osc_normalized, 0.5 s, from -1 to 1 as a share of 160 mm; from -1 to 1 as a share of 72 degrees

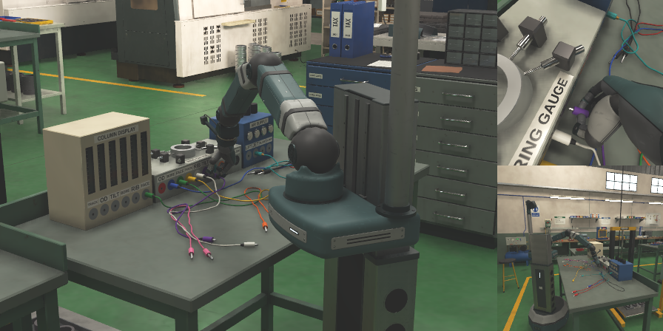R 79 -692 25, 57 -8 -82, -77 -39 -50, 0, tips 13 36 105, 19 56 108, 7 45 62. Base. Camera 835 1563 767, -35 -89 -28, -93 37 0

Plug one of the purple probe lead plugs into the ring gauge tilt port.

[0.008, 0.014, 0.006, 0.077, -0.020, -0.057, 1.00, -0.006, -0.068, 0.039, -0.011, 0.057, 0.046, 0.000, 0.006, -0.013, 0.000, 0.000, 0.000]
